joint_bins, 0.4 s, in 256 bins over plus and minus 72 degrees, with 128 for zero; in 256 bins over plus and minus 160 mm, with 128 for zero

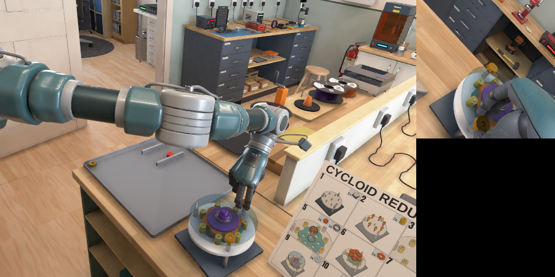R joints 89 51 -109 57 -87 109 -10, 501 -462 122, 0 -1 -100, -97 -25 0, 17, tips 14 30 124, 24 61 126, 6 63 125, -10 41 57, -21 41 51. Torso joints 772. Base. Camera -46 -775 659, 65 56 -51, 70 -70 12

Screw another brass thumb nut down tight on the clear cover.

118 129 145 99 162 127 191 7 128 128 128 128 127 128 128 128 128 128 129 127 128 129 127 128 128 128 128
